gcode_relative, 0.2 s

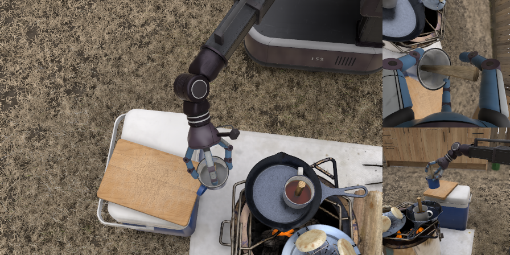R 295 811 566, -27 72 -64, 69 61 39, 79, tips 0 -55 146, 33 19 146, -43 25 147. Camera 181 1115 1896, 13 -30 -94, -99 -14 -9

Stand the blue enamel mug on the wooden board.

G91 G1 X45.2 Y-0.7 Z3.4 A1.0 B0.3 C-6.4 S64.5
